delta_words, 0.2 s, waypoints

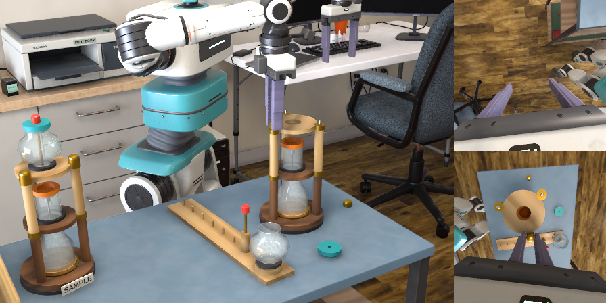R 97 506 1379, 0 100 0, 30 0 -96, 21. L 352 521 2034, 0 100 1, -85 0 -53, 100. Base. Camera 779, -1 39 92, 100 2 0

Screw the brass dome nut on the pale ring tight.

R down 2 cw 48 close 21 L tipaway 0 B500500500
